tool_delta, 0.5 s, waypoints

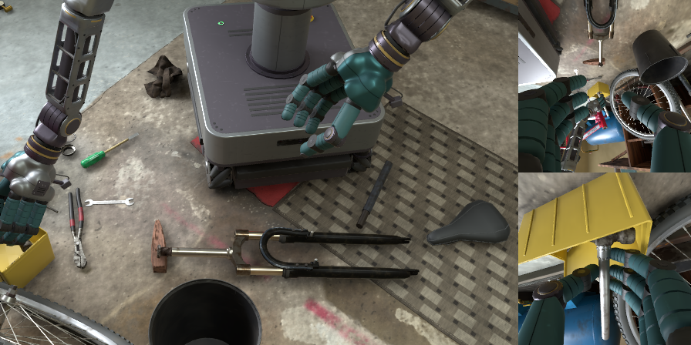R -589 1250 821, -49 71 -51, 61 -14 -78, 16, tips 0 -24 231, 37 20 234, 0 21 234, -37 21 234. L 169 900 888, -56 81 -14, 9 -11 -99, 70, tips 0 50 232, 37 -48 235, 0 -48 235, -37 -47 234. Camera 1402, 5 76 65, 100 -7 0

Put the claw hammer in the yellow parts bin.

R499500499500500500508t500494501i500507500m500507500r500507500 L500500500500500500501t500500500i500500500m500500500r500500500
